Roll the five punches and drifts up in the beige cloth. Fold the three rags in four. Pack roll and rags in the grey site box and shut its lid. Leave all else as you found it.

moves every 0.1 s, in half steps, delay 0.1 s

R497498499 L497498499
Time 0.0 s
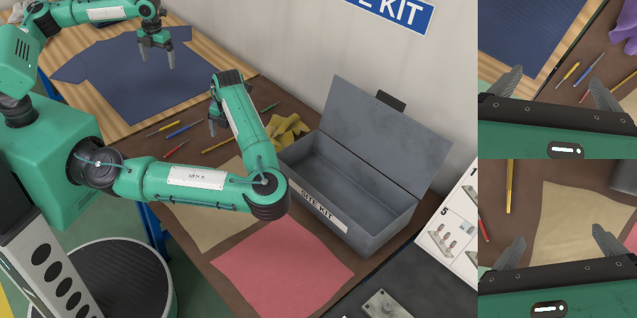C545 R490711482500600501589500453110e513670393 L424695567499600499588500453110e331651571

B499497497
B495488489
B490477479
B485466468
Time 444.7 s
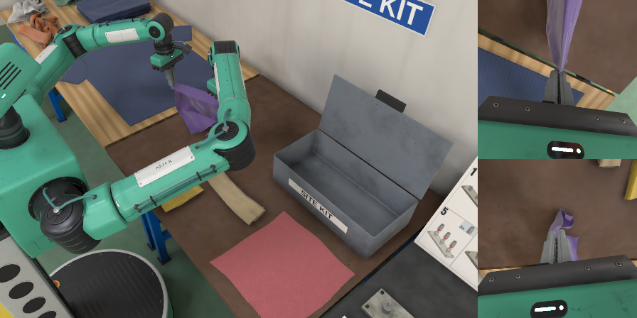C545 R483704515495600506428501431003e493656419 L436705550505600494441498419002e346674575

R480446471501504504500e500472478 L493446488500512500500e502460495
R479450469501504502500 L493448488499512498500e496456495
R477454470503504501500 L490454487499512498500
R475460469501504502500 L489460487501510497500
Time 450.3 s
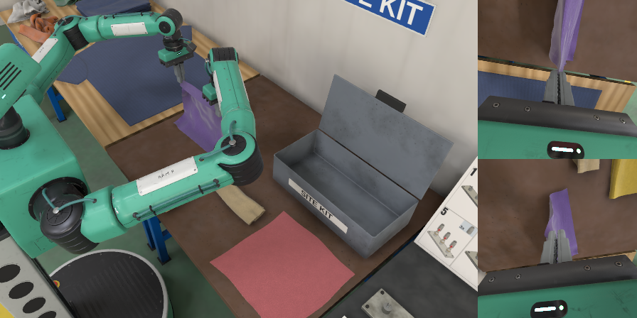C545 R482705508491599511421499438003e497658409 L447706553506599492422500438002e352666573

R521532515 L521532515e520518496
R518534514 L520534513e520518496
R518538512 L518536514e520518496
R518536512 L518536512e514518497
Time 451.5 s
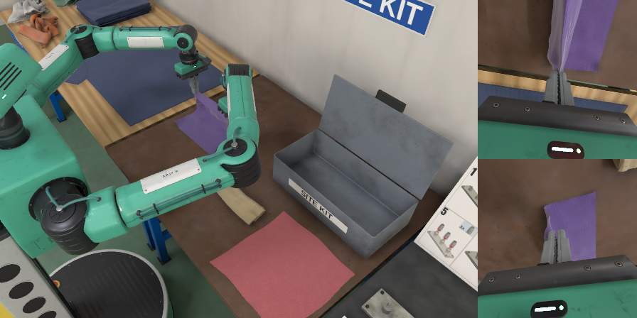C545 R491722514491599511421500438003e496667415 L455723560506599492422500438002e358673571

R496498495504502494500 L493500492502500495500
R493500492509502490500 L488500485505500491500
R488502485512502487500 L479500478507500491500
R488504481511502485500 L476504473509500490500
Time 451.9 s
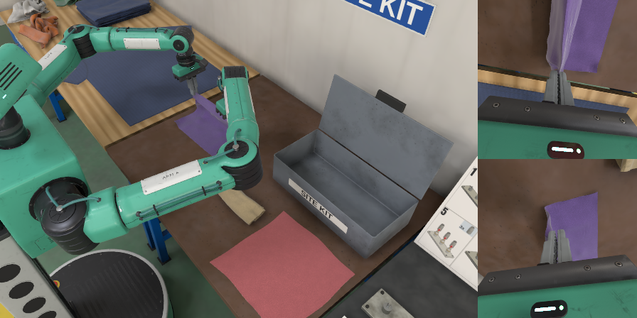C545 R490722513496599515421506439003e497666412 L453723558511599495422505438002e355673572

R486508480511502485500 L476510473508500488500
R483512479510504487500 L476512473507500491500
R480518476511504489500e507496474 L474518472507498491500e472504507
R478522472511502489500 L474524472507498491500
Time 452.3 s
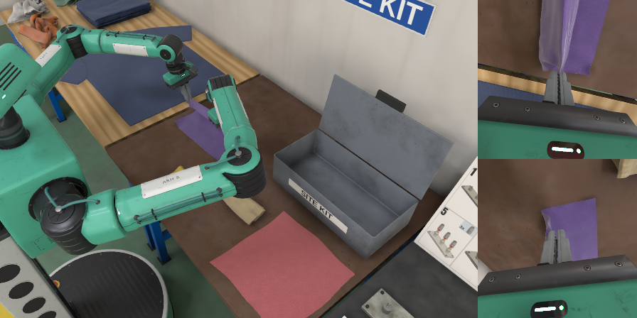C545 R487725509508597523421520442003e499665405 L448726553518598501423515438002e348674575

R478526472508500488500 L476526473507500491500
R479528474506502489500 L477528475507500491500
R478532476509502490500 L478530476507498491500
R479534478509502490500 L479532478507498491500
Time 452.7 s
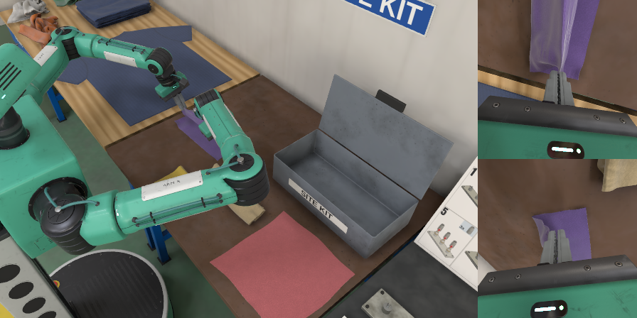C545 R482731504516594529422531445003e500665400 L443732547526596506425524439002e342677576

R481534479507502491500 L481534479506500493500
R485530484507502491500 L486532486506500493500
R489530489505502491500 L490530491506498493500
R493528492506500493500 L491528493504498494500
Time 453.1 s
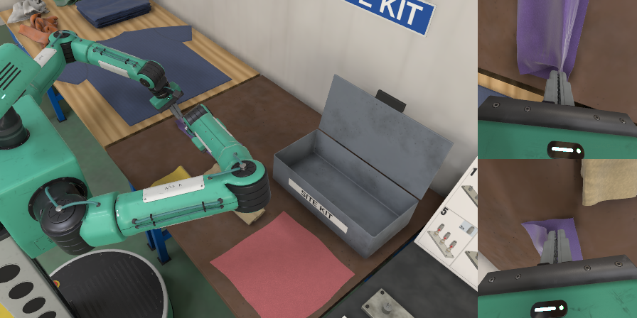C545 R479739500524591535424540448003e501668397 L439740544531594511427531439002e338680577

R496520495504500494500 L494522496503500497500
R496514495503502497500 L496514495e502504499
R497508497 L499508496502500499500e503498501
Re499502503
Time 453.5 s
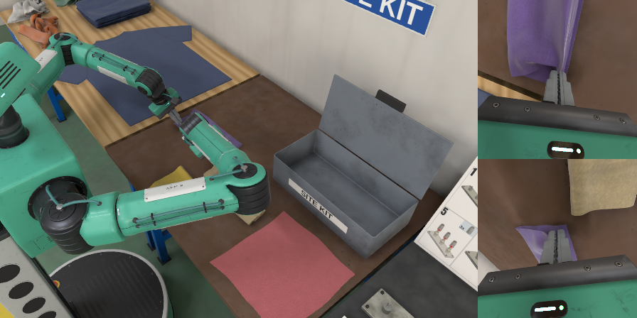C545 R478743500527589537425544450003e502671398 L438744543533594513428534439002e337683577

hold
hold
hold
hold
